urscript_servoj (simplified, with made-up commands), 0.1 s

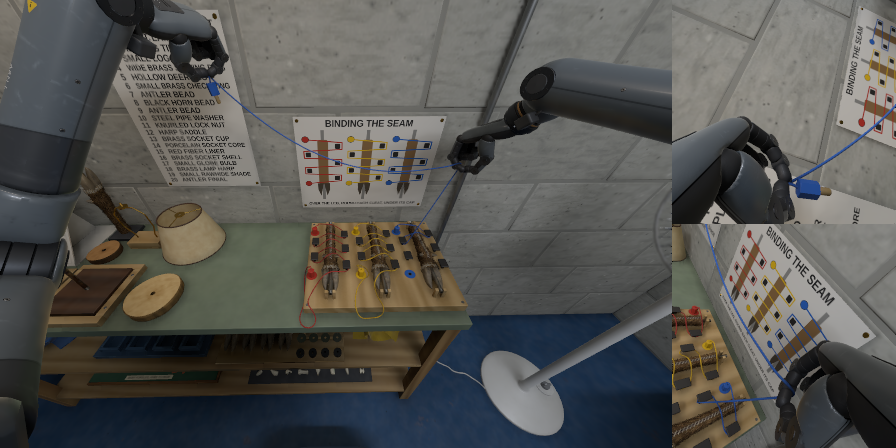R joints 109 85 -99 91 119 -55 -10, 645 -317 1019, 0 0 -100, 85 53 0, 0, tips 16 42 108, 24 49 109, 6 45 63, -14 43 57. L joints 67 56 -13 99 57 -81 -8, 670 253 1218, 58 17 -79, -69 63 -37, 0, tips 17 -39 107, 24 -49 109, 6 -45 63, -14 -43 57. Torso joints 512. Base. Head 0 40. Camera 135 0 1277, 77 0 -64, 0 -100 0
right: servoj([1.9047, 1.4845, -1.7224, 1.5846, 2.0782, -0.9663, -0.1663])
right: rq_move(255)
right: set_thumb([0.016, 0.042, 0.108])
right: set_index([0.024, 0.049, 0.109])
right: set_middle([0.006, 0.045, 0.063])
right: set_ring([-0.014, 0.043, 0.057])
left: servoj([1.1740, 0.9761, -0.2302, 1.7290, 0.9903, -1.4177, -0.1433])
left: rq_move(255)
left: set_thumb([0.017, -0.039, 0.107])
left: set_index([0.024, -0.049, 0.109])
left: set_middle([0.006, -0.045, 0.063])
left: set_ring([-0.014, -0.043, 0.057])
set_torso([0.512])
set_base([0.000, 0.000, 0.0000])
set_head([-0.0015, 0.6968])

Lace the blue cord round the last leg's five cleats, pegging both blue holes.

right: set_thumb([0.018, 0.049, 0.104])
right: set_index([0.023, 0.042, 0.104])
right: set_middle([0.006, 0.045, 0.064])
right: set_ring([-0.013, 0.043, 0.057])
left: set_thumb([0.018, -0.044, 0.105])
left: set_index([0.024, -0.044, 0.105])
left: set_middle([0.006, -0.045, 0.064])
left: set_ring([-0.013, -0.043, 0.057])
set_base([0.000, 0.000, 0.0002])
